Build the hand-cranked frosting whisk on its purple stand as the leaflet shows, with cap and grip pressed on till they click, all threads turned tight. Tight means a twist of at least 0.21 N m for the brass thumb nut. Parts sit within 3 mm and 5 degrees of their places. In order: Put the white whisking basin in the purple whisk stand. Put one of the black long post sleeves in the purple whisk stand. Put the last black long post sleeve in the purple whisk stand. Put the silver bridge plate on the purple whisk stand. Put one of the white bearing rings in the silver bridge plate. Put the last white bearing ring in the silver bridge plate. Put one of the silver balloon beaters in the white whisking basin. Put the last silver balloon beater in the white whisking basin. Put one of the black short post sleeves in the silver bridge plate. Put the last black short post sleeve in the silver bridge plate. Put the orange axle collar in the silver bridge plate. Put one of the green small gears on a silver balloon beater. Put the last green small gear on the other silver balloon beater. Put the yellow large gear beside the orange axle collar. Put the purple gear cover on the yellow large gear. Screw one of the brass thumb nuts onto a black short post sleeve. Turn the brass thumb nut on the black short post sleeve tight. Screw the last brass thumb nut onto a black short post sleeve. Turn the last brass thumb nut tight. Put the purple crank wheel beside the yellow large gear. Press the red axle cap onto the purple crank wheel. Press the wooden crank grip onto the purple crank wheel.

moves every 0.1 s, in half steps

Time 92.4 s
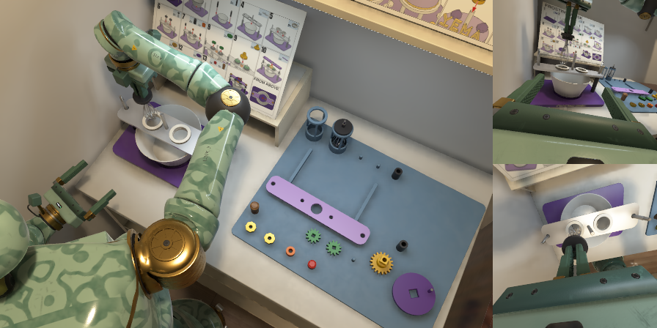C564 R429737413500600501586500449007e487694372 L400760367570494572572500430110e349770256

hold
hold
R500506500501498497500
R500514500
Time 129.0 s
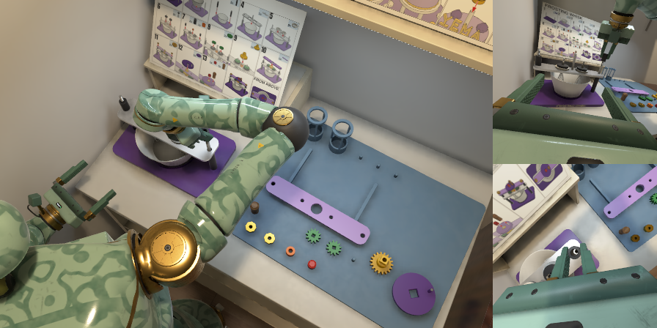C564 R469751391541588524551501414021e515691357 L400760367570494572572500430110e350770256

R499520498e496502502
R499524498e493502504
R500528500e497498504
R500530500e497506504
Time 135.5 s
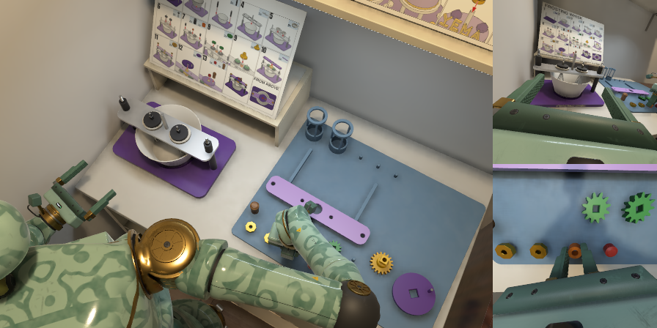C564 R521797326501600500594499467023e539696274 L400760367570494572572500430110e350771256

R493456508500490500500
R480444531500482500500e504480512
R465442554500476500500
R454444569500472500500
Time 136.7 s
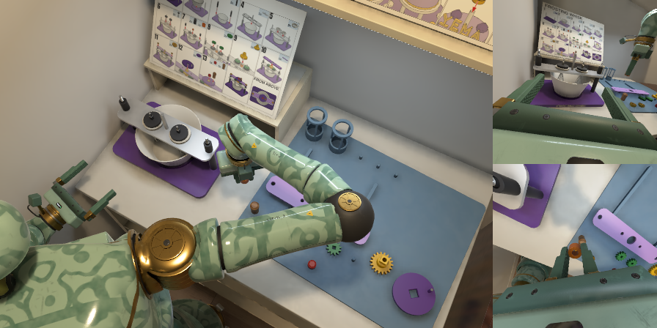C564 R490762366501600500597499523023e541693313 L400760367570494572572500430110e350771256

R437446566500472500500
R436448563500474500500
R433450562501474502500
R427458563501474502500
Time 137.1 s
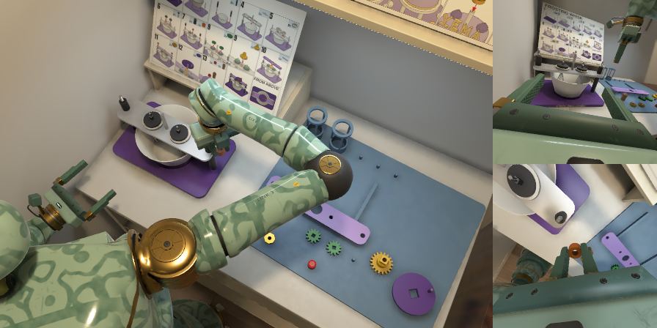C564 R476750381500600500590500543023e534693333 L400760367570494572572500430110e350771256

R422468563500474500500e443486590
R419478562502472499500
R417486561503472501500
R414496560503470501500
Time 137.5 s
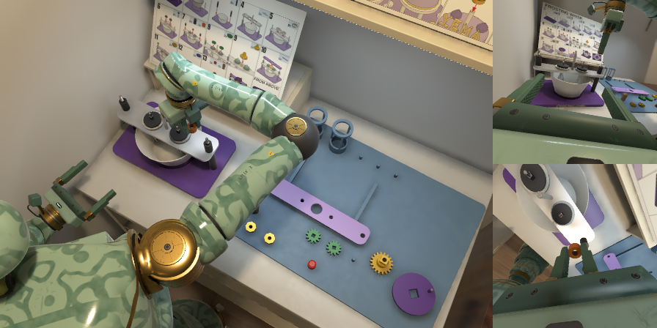C564 R458746394500600500579500561023e520691352 L400760367570494572572500430110e350770256

R414500560503470501500
R420504555501474502500
R432510547501478502500
R450512535503486501500
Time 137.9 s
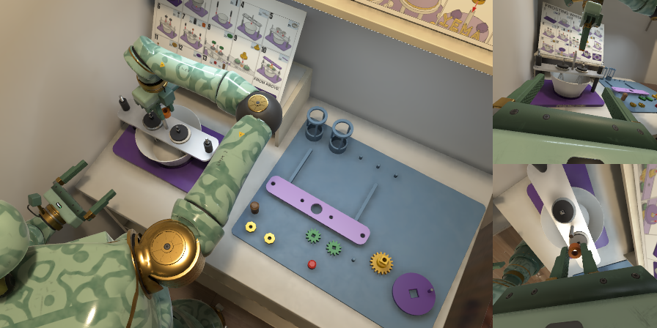C564 R441748406500600500566500575023e503690365 L399760367570494572572500430110e350770256

R470512520503492501500
R486508507
R496502502501498502500
hold
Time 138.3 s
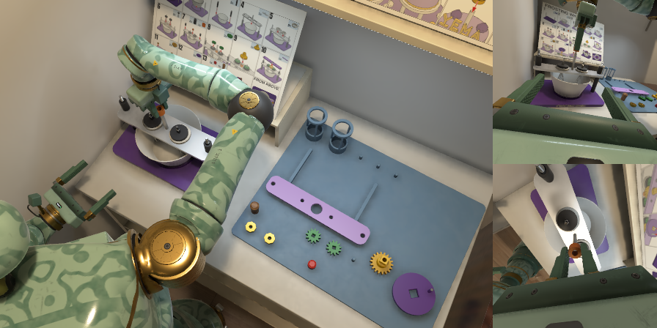C564 R438749408500600501564499577023e498691368 L400760367570494572572500430110e350770256

R502500499
hold
hold
R501500497
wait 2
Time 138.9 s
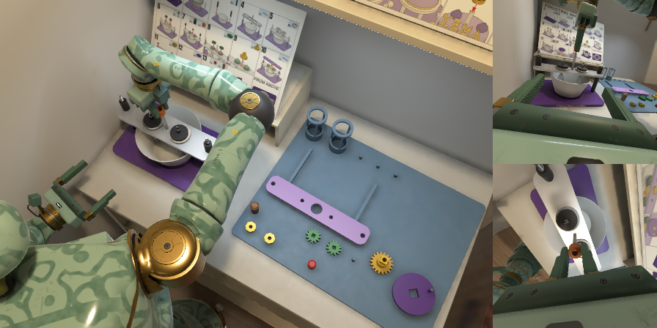C564 R438749408500600501564499577023e499691367 L400760367570494572572500430110e349770256

hold
R499504498499500498500
R499508498
R500512500501500497500
R500516500
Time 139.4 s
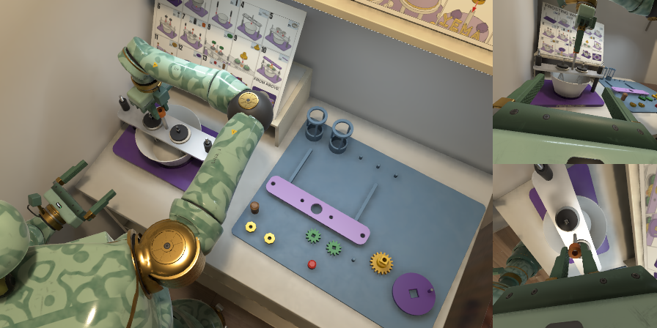C564 R438751408501600501564499577023e498692368 L400760367570494572572500430110e349770256

R500522500
R500530500
R500542500
R500552500
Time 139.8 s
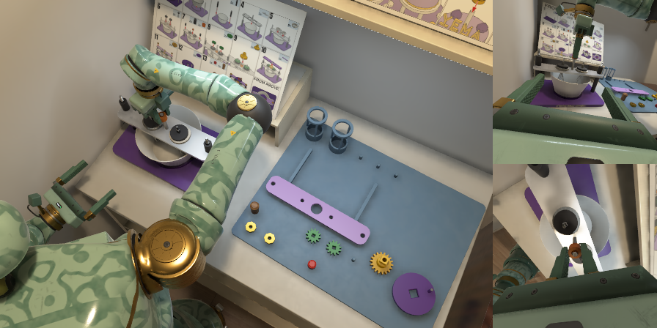C564 R438758408501600501564498577023e497695368 L400760367570494572572500430110e350770256

R501552497
R501544497500502500500
R499532498
R499520498
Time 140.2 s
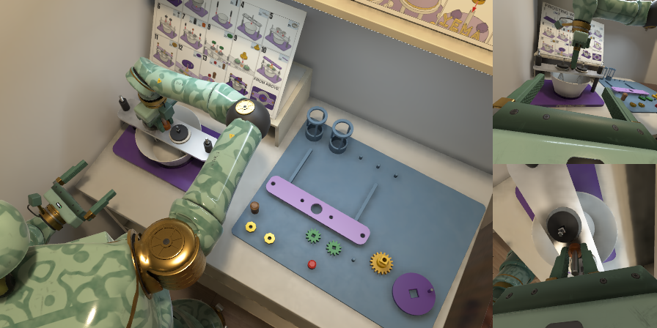C564 R438768408502600501565499576023e497700368 L400760367570494572572500430110e350770256

R500508500
hold
hold
R500500500500500500513
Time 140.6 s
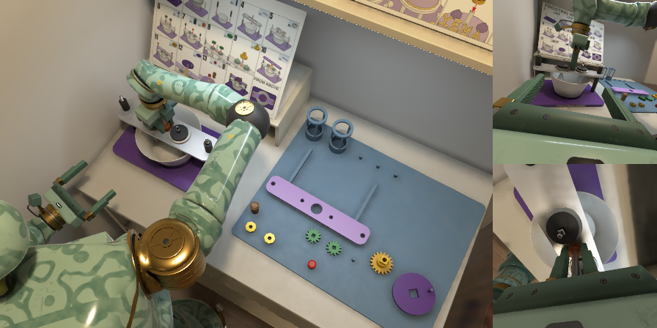C564 R438769408501600501565499576023e496701368 L400760367570494572572500430110e350770256

hold
hold
hold
R499496498
R499476498500502500500
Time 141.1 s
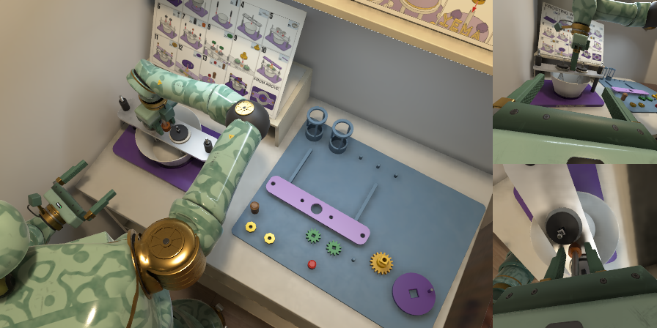C564 R438769408501600501565499576036e496701368 L400760367570494572572500430110e350770256

R502450499500504500500
R502424499500510500500
R508412494500516500500
R534426474500520500500
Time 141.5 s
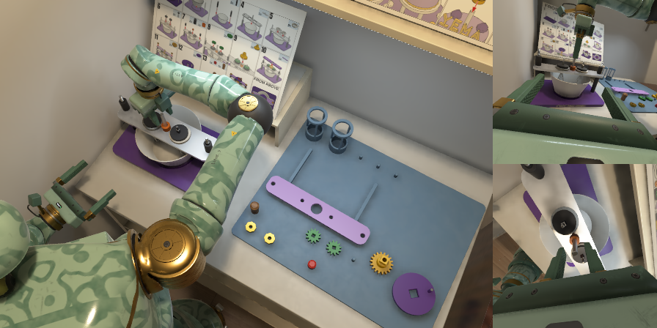C564 R439754407501600501570498571036e499694367 L400760367570494571572500430110e350770256

R562452454500522500500
R581478442498522501500
R587496437498520501520
R589508436497518499500
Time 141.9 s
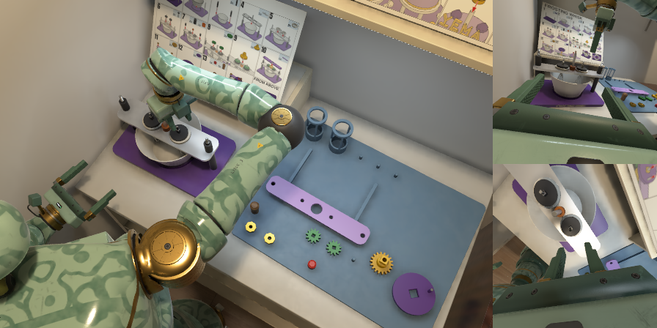C564 R455748396500600501581499559050e515691356 L400760367570494571572500430110e349770256

R589516436499520498500
R587524437499520498500
R585532438498520501500
R581540440498520501500
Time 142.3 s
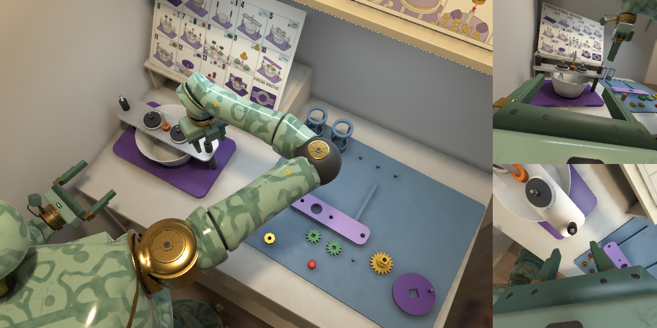C564 R474753382500600501589499546056e531693338 L400760367570494571572500430110e349770256

R581546442499518498500
R579548443499518498500
R578548442498520501500
R578546442500520500500e526496410
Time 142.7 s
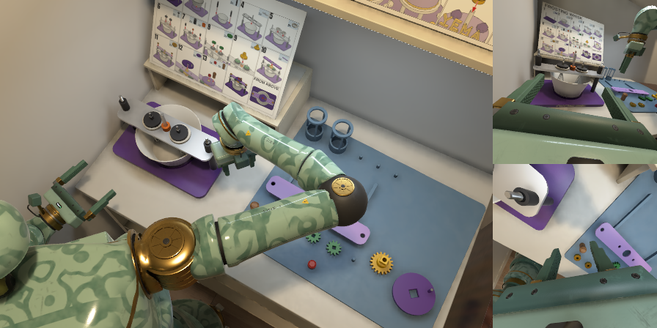C564 R491763370500600500595500533056e540693318 L400760367570494571572500430110e349770256

R579546443499518498500e519498411
R577546444499518498500
R577546444500520500500
R579546443500520500500
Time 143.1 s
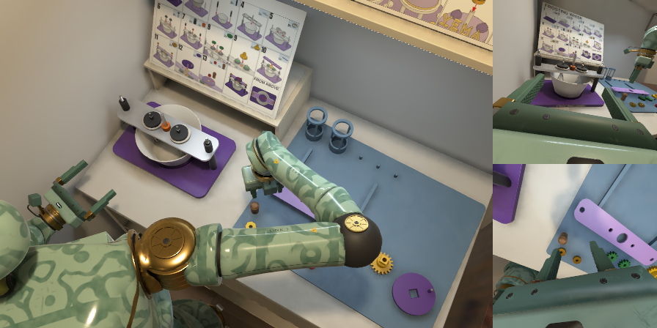C564 R508774357500600500598500519056e543691300 L400760367570494571572500430110e349771256

R578546442500518500500
R577544444502518499500e495498435
R577544444501518497500e494504440
R572542447499518498500
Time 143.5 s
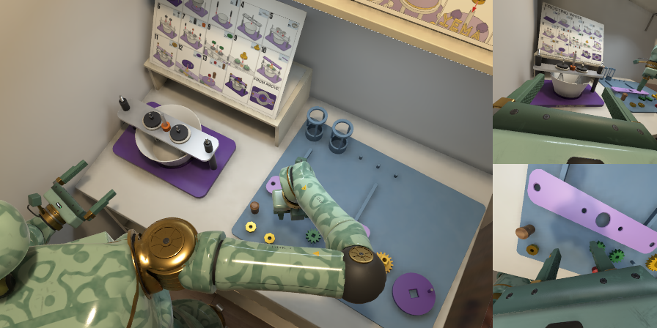C564 R526784345501600500600499505056e542690285 L400760367570494571572500430110e349770256

R564538453500516500500
R548528466500512500500
R531516477500508500500
R514506488
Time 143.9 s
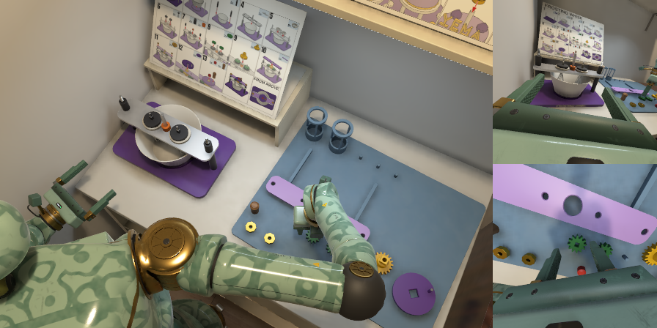C564 R537791336500600500600500495056e541691280 L400760367570494571572500430110e349770256

R503502496
R500500500
hold
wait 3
R498498501
